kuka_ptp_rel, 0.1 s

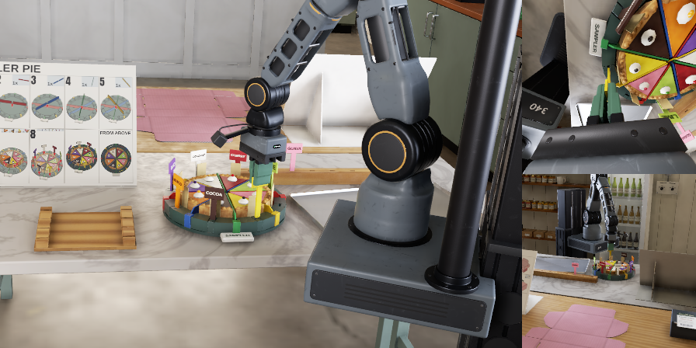R joints 24 13 135 0 32 -73, 349 -127 130, 0 0 -100, 77 -64 0, 3. Torso joints 524. Base. Camera 0 1353 721, 21 -91 -36, -96 -26 8

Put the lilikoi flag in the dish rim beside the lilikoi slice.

PTP_REL {A1 0.03, A2 1.14, A3 0.03, A4 0.02, A5 -1.16, A6 -0.05}
GRIP(0.2)
